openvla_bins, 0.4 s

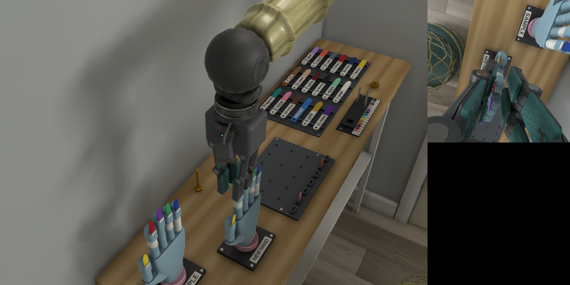R 36 65 747, 2 76 65, -84 -34 42, 16. Camera 791, -3 -74 -67

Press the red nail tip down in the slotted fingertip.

129 134 132 128 128 128 36
